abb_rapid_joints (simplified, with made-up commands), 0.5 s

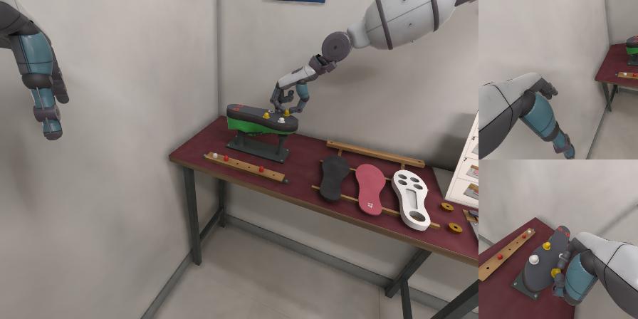R joints 121 61 -140 101 99 -21 -7, 664 -356 164, -1 0 -100, 80 60 -1, 2, tips 23 41 134, 27 71 135, 9 56 78. L joints 34 31 -3 136 32 -115 26, 537 269 336, 0 0 -100, -100 0 0, 119, tips 21 13 152, 30 -130 154, 6 -130 154. Torso joints 553. Base. Camera 86 195 497, 69 -43 -58, -50 -86 4
T_ROB_R: MoveAbsJ [120.5,61.4,-140.0,101.1,99.4,-20.6,-7.1], v10, fine, tool0;
T_ROB_R: g_MoveTo 2.1;
T_ROB_R: Set_thumb [23.0,41.1,133.8];
T_ROB_R: Set_index [27.1,71.0,134.9];
T_ROB_R: Set_middle [8.9,56.3,78.1];
T_ROB_L: MoveAbsJ [33.8,30.5,-2.7,136.1,32.1,-115.1,25.8], v10, fine, tool0;
T_ROB_L: g_MoveTo 119.0;
T_ROB_L: Set_thumb [21.4,13.5,151.9];
T_ROB_L: Set_index [29.9,-129.6,153.6];
T_ROB_L: Set_middle [5.8,-130.1,154.5];
Set_torso [553.4];
Set_base [0.0,0.0,0.0];

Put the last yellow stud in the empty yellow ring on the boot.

T_ROB_R: MoveAbsJ [112.0,65.6,-127.6,107.9,56.0,-34.2,49.6], v100, fine, tool0;
T_ROB_R: g_MoveTo 0.1;
T_ROB_R: Set_thumb [26.0,48.1,130.8];
T_ROB_R: Set_index [27.9,66.2,133.3];
T_ROB_L: MoveAbsJ [33.7,30.6,-2.6,136.0,32.2,-115.0,25.7], v10, fine, tool0;
Set_base [0.2,0.2,0.0];
